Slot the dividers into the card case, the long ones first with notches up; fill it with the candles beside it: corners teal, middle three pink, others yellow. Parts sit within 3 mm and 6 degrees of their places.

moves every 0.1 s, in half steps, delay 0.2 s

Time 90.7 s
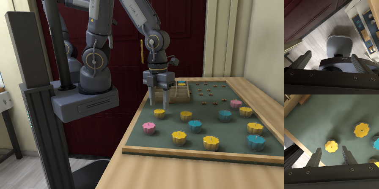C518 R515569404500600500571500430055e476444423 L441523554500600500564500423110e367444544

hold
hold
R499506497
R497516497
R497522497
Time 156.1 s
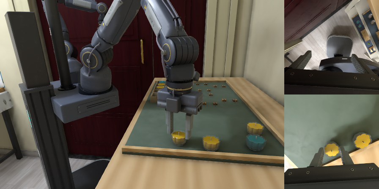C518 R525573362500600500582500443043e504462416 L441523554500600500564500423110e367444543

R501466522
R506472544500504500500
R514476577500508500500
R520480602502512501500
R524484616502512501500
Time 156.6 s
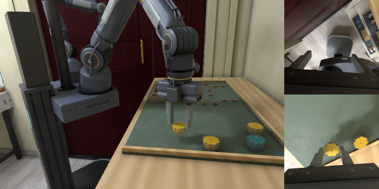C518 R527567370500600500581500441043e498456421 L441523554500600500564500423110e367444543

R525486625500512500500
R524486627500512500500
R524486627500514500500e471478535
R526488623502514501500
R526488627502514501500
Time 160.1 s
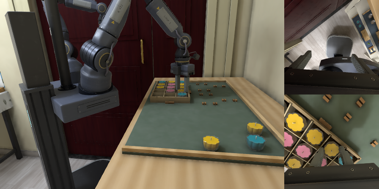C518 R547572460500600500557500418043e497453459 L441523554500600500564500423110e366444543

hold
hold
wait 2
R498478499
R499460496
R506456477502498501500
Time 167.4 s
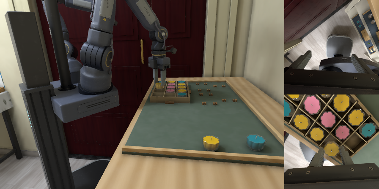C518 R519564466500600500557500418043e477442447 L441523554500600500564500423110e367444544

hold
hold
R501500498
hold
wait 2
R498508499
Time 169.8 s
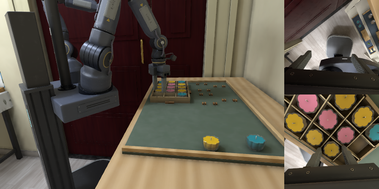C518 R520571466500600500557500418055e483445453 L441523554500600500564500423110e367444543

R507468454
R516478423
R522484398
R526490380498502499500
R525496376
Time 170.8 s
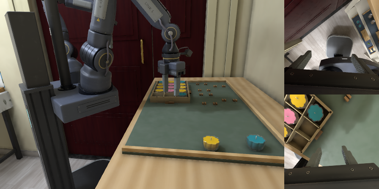C518 R530563419500600500555500417055e482445433 L441523554500600500564500423110e367444543

R526502374498502499500
R525502376
R526502374
R526504374e566552468
R524504373501502498500e565560459
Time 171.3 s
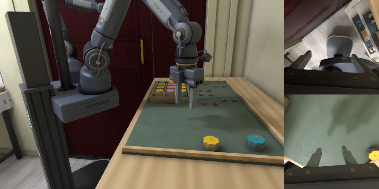C518 R538564387500600500554500416055e498453429 L441523554500600500564500423110e367444543

R524508381
R522510385
R516516408498502499500
R511518436
R506512470
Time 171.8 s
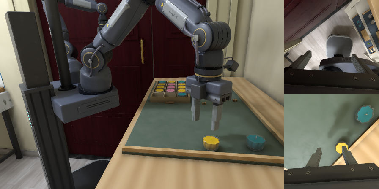C518 R544567357500600501553501415055e512470417 L442523554500600500564500423110e367444543

hold
hold
hold
R498498499
hold
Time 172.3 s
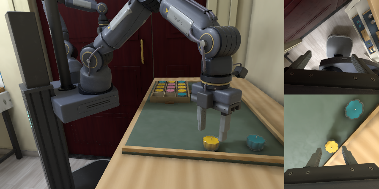C518 R545569353500600500553500415055e513473414 L441523554500600500564500423110e367444543

R498502499
R497510501
R497516501
R496520501
R496516501
R497510501
R500502500500500500478
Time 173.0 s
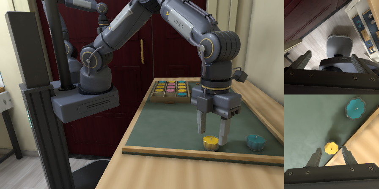C518 R545573353500600500553500415055e514475413 L441523554500600500564500423110e367444543

hold
hold
hold
hold
hold
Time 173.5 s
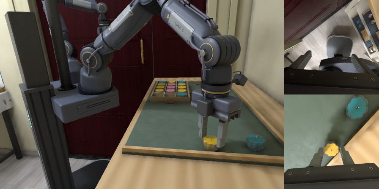C518 R545574353500600500553500415043e515475413 L441523554500600500564500423110e367444543

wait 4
R495496502
hold
hold
hold
R497480501
R496462505
R494458523
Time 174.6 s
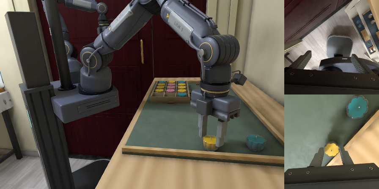C518 R545573353500600500553500415043e514474414 L441523554500600500564500423110e367444543

R489470551
R487480587
R482486614500498500500e462438563
R478492634e453436564
R476494638500498500500e447442556
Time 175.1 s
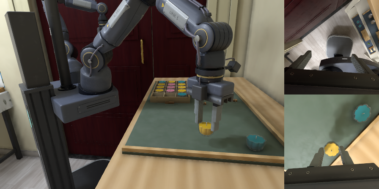C518 R543566366500600500553500415043e507462423 L441523554500600500564500423110e367444543

R478496638
R478498638502498501500
R478498638
R478498638500498500500
R479496636500496500500
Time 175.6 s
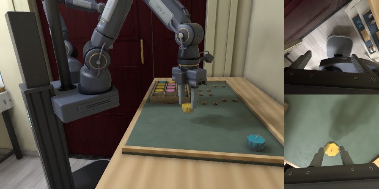C518 R537565401500600500554500416043e492449435 L441523554500600500564500423110e367444544

R478496640e465482535
R479494636502498501500e471486541
R480494626
R485494600502498501500
R488494572
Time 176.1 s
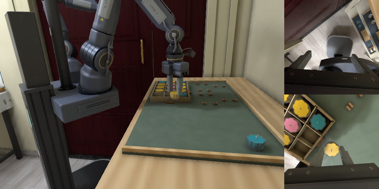C518 R532565436500600499556499417043e483444444 L441523554500600500564500423110e367444544

R494496536
hold
R498498499
R498498499
hold
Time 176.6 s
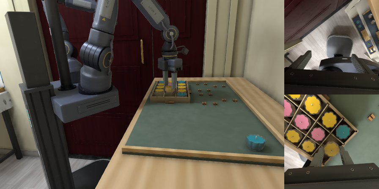C518 R530564449500600500557500418043e482444447 L441523554500600500564500423110e367444543

R498506499
R498516499
R496526499
R499532497
R499528497
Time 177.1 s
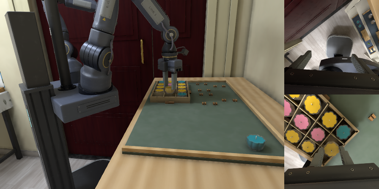C518 R530566449500600500557500418043e484445449 L441523554500600500564500423110e367444543

R498522499
R498512499
R498504499500500500512
hold
hold
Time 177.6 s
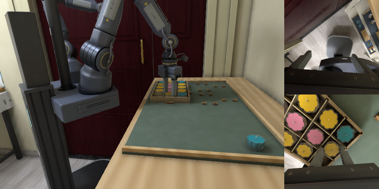C518 R530572449500600500557500418043e489447451 L441523554500600500564500423110e367444543

hold
hold
hold
hold
R498500499
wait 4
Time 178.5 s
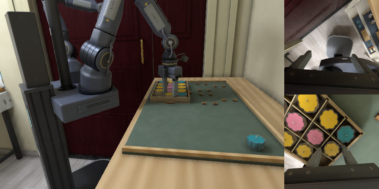C518 R530572449500600500557500418055e489447451 L441523554500600500564500423110e367444543

hold
R499500497
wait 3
R498478499
R499460496
R508458477
R517468455
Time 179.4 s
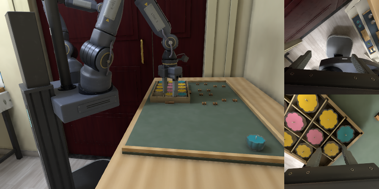C518 R530570449500600500557500418055e486445449 L442523554500600500564500423110e367444543

R532476424498498499500
R543484398
R550490384500498500500e537518479
R553494376e550524483
R551496380e556530483
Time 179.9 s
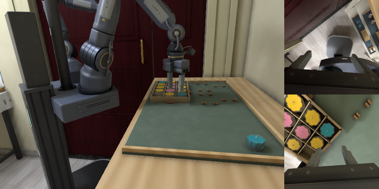C518 R538563432500600500558500418055e488447442 L441523554500600500564500423110e367444543

R552498378499498497500e560536478
R555500375
R551502380500498500500
R553502376500498500500
R553504376
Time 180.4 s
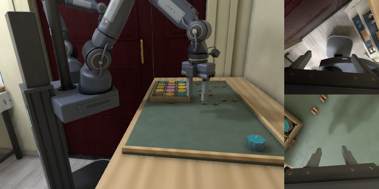C518 R552563401500600500559500419055e504457436 L441523554500600500564500423110e367444543

R553504374499498497500
R549506380
R549508380
R546510391
R536516413498498499500
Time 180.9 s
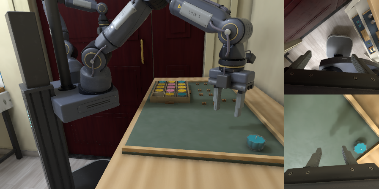C518 R566565369500600500560500420055e519477419 L442523554500600500564500423110e367444543

R525518439
R513512468
hold
hold
hold
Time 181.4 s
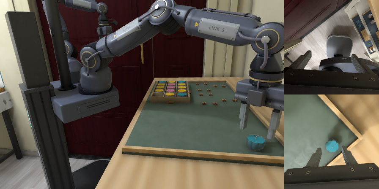C518 R574569352500600500561500421055e522492408 L442523554500600500564500423110e367444543

hold
hold
R498506499
R498514499
R498520499
R497518501e508514503
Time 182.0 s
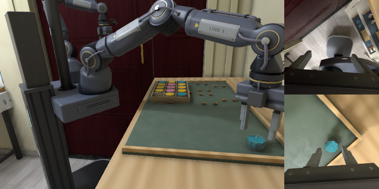C518 R574570352500600499561500421055e522492408 L441523554500600500564500423110e367444543

R497514501
R497506501500500500478
R498500499
hold
hold
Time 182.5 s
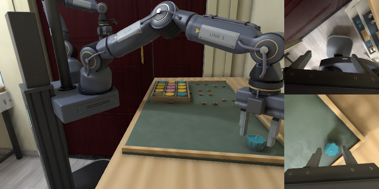C518 R574574352500600500561500421055e523494408 L441523554500600500564500423110e366444543

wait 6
R497496501
hold
hold
hold
R497482501
R494470504
R484466522501500498500
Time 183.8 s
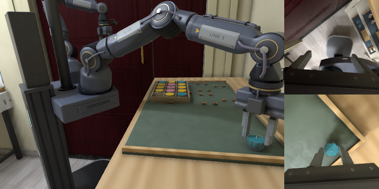C518 R574573352500600500561500421043e523494409 L441523554500600500564500423110e366444543

R471476547
R454480579500502500500
R439486606
R430490618e457404576
R426492625501502503500e448412571
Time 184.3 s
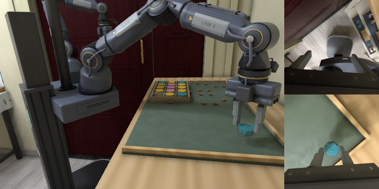C518 R567567364501600500560499420043e518475420 L441523554500600500564500423110e366444543

R425494627e439418562
R426494625e431426548
R426494623502502501500e425434540
R426492625e421442532
R426492623
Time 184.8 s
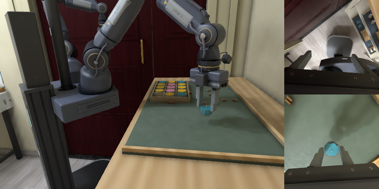C518 R549566396501600500559499420043e501455435 L442523554500600500564500423110e367444544

R426490623499502502500
R426490623
R428492624502502501500
R431494622502502501500e439478492
R435494615e454484499
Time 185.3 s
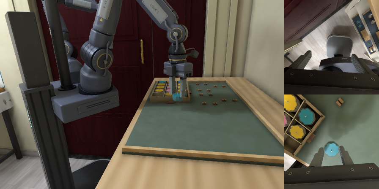C518 R531564428500600499558499419043e480444437 L441523554500600500564500423110e367444544

R446496596
R460500569
R478502535
R492500512
hold
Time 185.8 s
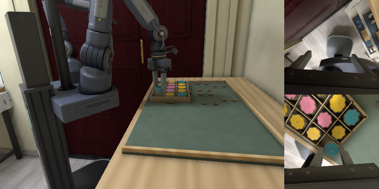C518 R517564451500600500557500418043e473441438 L441523554500600500564500423110e367444544

R500498500500502500500
hold
hold
hold
hold
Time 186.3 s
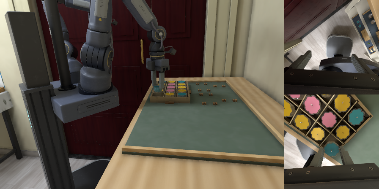C518 R517564452500600500557500418043e473441439 L441523554500600500564500423110e367444543

hold
R501500498
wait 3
R498506499
R498516499
R498528499
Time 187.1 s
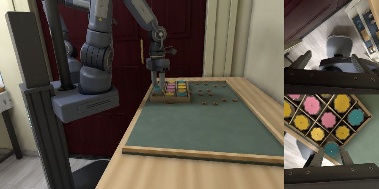C518 R517564452500600500557500418043e474441440 L441523554500600500564500423110e367444543

R496532499
R496530499
R498522499
R500512500
R500504500501500498512
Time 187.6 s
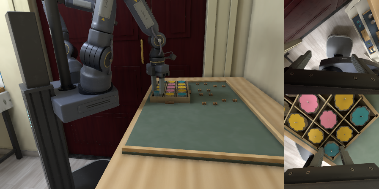C518 R517571452500600500557500418043e481444447 L441523554500600500564500423110e367444543

hold
hold
hold
hold
hold
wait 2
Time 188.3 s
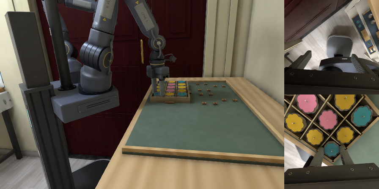C518 R517572452500600500557500418043e482444447 L441523554500600500564500423110e367444543

hold
hold
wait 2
R498480499
R498460499
R497440501e447486427
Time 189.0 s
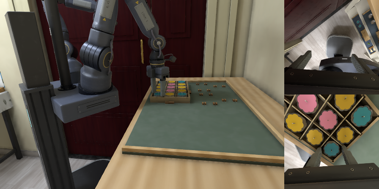C518 R517571452500600500557500418055e480443446 L441523554500600500564500423110e367444543

R497430503502498501500e448500373
R498422506501498503540e464528319
R504406512499500502540e482552316
R513386523498502499540e489550370
R518392546499502497540e500516464
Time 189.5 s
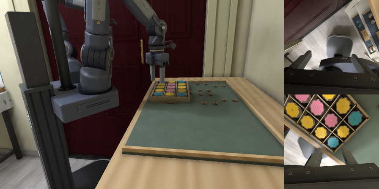C518 R517553454500600501558501418065e470447412 L441523554500600500564500423110e367444544

R522418567498500499531e509484537
R520452566e509468573
R516478552e503472573
R509492529
hold
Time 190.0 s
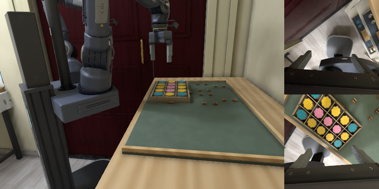C518 R523535467500600499557499418110e471445417 L441523554500600500564500423110e367444544

hold
hold
R498500499
hold
hold
hold
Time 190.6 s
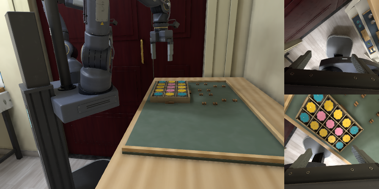C518 R523535468500600500557500418110e471445419 L441523554500600500564500423110e367444543

hold
hold
hold
hold
hold
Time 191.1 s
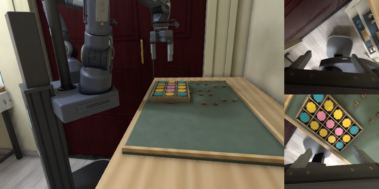C518 R523535468500600500557500418110e471445419 L441523554500600500564500423110e367444543

hold
hold
hold
hold
hold
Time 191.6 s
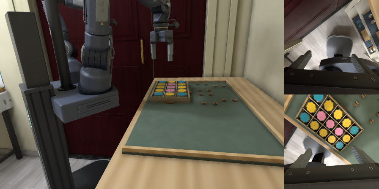C518 R523535468500600500557500418110e471445419 L441523554500600500564500423110e367444543

done
